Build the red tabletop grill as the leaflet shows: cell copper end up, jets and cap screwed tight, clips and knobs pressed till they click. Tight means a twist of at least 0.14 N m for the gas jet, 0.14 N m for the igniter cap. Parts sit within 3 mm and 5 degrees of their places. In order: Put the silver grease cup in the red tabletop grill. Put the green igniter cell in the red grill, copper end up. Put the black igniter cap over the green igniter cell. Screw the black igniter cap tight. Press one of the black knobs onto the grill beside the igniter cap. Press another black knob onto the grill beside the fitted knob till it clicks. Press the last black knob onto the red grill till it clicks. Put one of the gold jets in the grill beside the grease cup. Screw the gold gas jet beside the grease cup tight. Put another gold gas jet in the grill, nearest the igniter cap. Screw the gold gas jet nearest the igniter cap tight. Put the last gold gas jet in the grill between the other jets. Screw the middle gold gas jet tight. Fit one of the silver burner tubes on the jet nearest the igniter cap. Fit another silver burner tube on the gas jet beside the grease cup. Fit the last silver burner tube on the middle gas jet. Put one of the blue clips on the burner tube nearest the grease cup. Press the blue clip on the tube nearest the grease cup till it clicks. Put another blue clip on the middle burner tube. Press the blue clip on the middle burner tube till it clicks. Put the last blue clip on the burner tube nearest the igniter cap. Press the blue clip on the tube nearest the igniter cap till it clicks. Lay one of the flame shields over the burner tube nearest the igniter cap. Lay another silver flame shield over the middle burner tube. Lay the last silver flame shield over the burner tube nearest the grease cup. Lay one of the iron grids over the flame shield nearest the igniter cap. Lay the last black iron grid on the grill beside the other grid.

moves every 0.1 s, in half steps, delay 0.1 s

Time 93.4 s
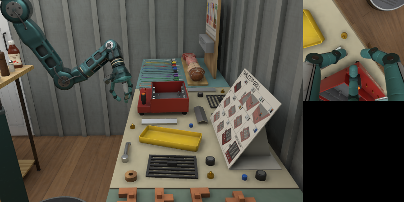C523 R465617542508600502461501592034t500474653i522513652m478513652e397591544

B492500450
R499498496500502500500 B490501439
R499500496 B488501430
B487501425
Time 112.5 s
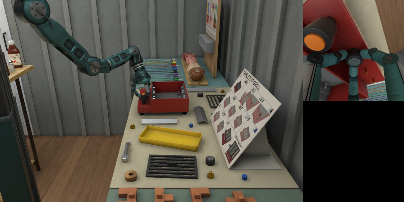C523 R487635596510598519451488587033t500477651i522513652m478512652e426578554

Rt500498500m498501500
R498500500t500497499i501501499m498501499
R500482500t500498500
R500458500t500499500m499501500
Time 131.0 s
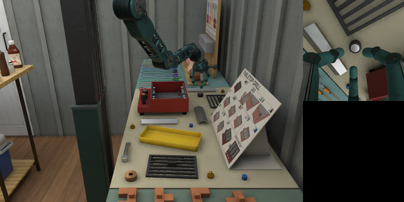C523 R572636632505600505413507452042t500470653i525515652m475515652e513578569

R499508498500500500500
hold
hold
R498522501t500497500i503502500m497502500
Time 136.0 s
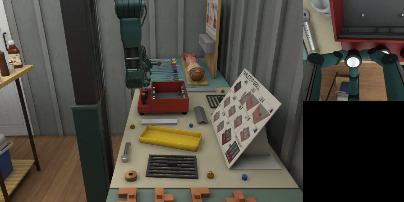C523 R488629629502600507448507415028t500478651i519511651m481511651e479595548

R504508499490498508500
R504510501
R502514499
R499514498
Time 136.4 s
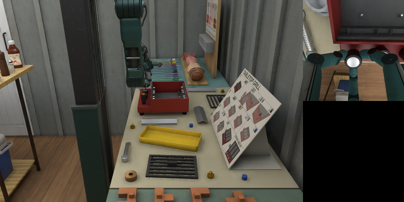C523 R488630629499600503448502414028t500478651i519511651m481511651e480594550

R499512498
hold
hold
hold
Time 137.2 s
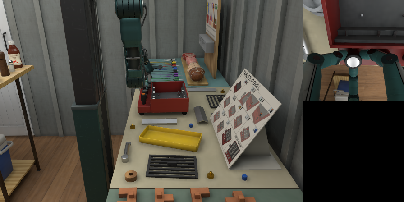C523 R488634629499600503448501414028t500478651i519511651m481511651e480595549

R502522499
R502526499
R502526499
Rt500524487i471483481m529483481
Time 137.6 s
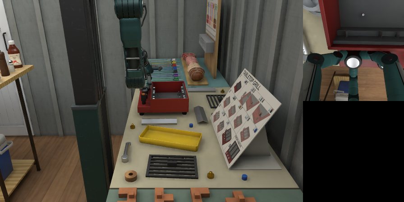C523 R488636629499600504448503414028t500478651i519511650m480511651e480595548

hold
R502522499t500525487m530483480
R502512499i470482480m531482480
R502500499t500526486i469482479m531482479
R502492499
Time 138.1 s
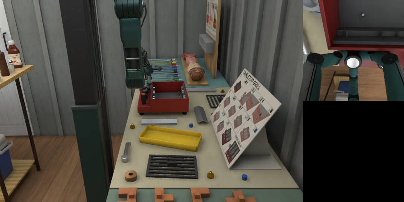C523 R488636629499600504448503414028t500478651i519511650m481511651e479595548

R502486499
Ri470483480
Rt500525487m530483480
Ri471483481
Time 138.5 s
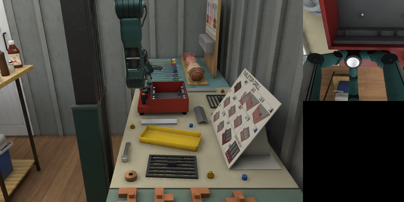C523 R488635629499600502448501414028t500478651i519511651m480511651e479595549

hold
Rt500524488i472484482m529483481
Rm528484482
Rt500518492i479488488m522487488
R502492499t500506498i492496497m508495497
R502494499t500499500i501500500m500500499
R502496499m499500500
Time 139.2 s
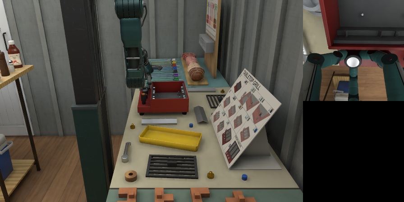C523 R488635629499600502448501414030t500477652i520511651m480512652e479595549

Rt500499499i501501499m499501499
Rt500499499i501501499m499501499
R500494500t500497499i503501500m498501499
R499476498
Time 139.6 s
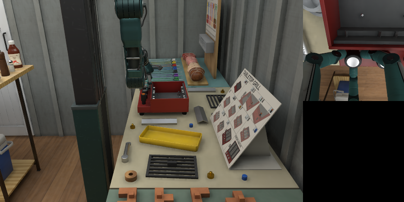C523 R488635629499600503448502414035t500475652i521512651m477513652e480595549

R501456497498502501500
R508436497496512501500
R521426493492524503500t500498501i502501501m499501501
R550438474489538504500i502501501
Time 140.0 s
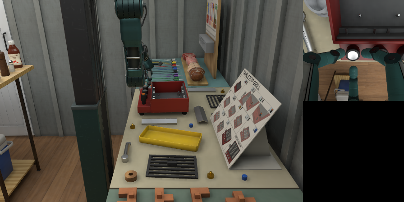C523 R489624628498600501443500418039t500472651i523513651m476514651e480593554

R579462448487548505500i502501501
R593482427489550504500
R593492416492548501500i501501500m499500500
R589498409493546498500
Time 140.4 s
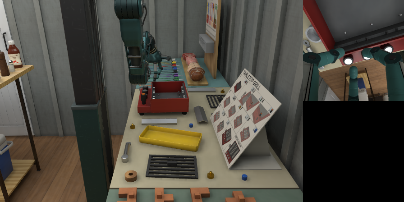C523 R503617619495600496423493437042t500471652i525514652m475515652e484593555

R586500408493544498500
R584502407493542498500
R584504407495540498500t500499500
R582504403495540498500
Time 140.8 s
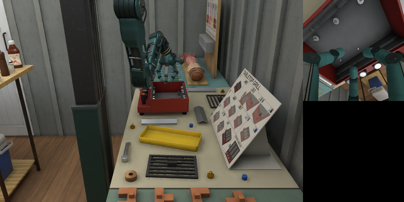C523 R521617600493600494407492465043t500471652i526515652m474515652e488595547

R579502400495540498500
R575502399494540496500
R571504396494540496500
R569506395496540495500
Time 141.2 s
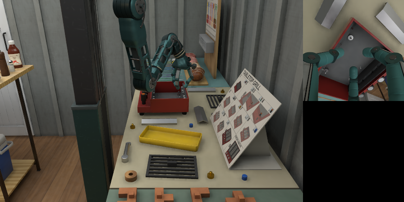C523 R537617580492600494401492494044t500470652i526515652m474515652e491596540

R564510392496540495500
R556518389494540496500
R549526387494540496500
R542532385494540496500
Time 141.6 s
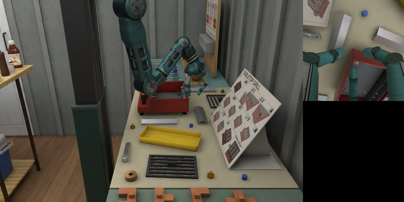C523 R550619557493600494403494523044t500470652i526515652m474515652e492597534

R533536384495540498500
R526536382495538498500
R522536382495536498500
R517534379495536498500
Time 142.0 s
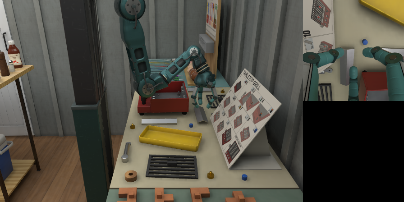C523 R558627530492599493415497553044t500470652i526515652m474515652e490597528

R510530378495534498500
R505526377495534498500
R501522377497532497500
R496518376496530495500
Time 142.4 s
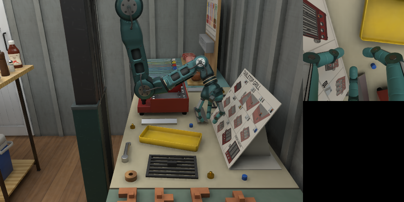C523 R560632508491599493429498570044t500470652i526515652m474515652e491597525

R492514376496528495500
R487510375499528496500
R485504374499528496500
R481502375499526496500
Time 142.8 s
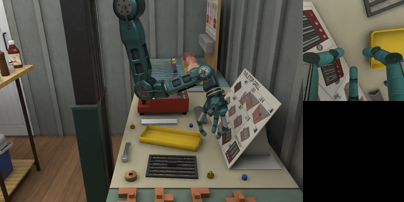C523 R558635479493600495447500585044t500470652i526515652m474515652e495596519

R475500377500524494500
R474498384502524493500
R473496393500522494500
R476498409500520494500
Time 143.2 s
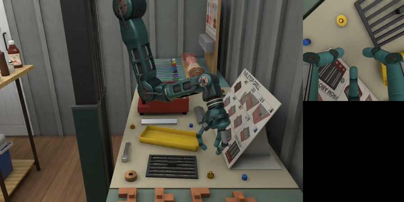C523 R554635457495600498462500592044t500470652i526515652m474515652e498595512

R478502427502520493500
R486514454502514495500
R493522481501508497500
R499518496499504498500
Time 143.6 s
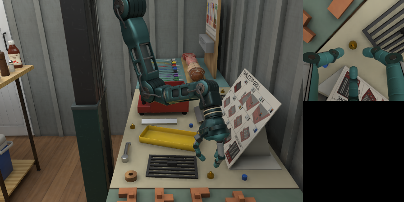C523 R549636442500600500474500597044t500470652i526515652m474515652e500593505

hold
hold
hold
R501522502t500502500i498499500m502499500
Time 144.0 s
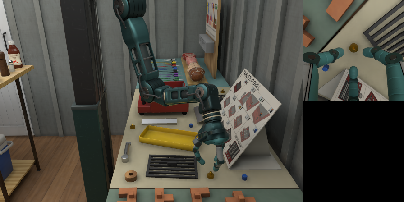C523 R549638442500600500476500597044t500470652i526515652m474515652e499593505

R501542502t500508500i496498500m507496500
R499546503t500510500m508495500
R499534503t500504500i496498500m504498500
R499524503t500503500i496498500m503498500
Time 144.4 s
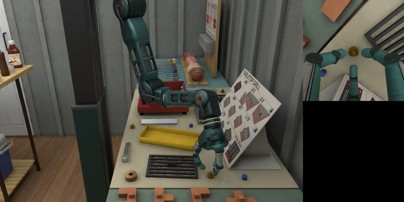C523 R549645442500600500476500597031t500478652i523513652m480512652e499594506

R500516500i496498500
R500510500i498499499m502499499
Rt500508497i491495496m510494495
R500500500t500501500i498499500m502499500
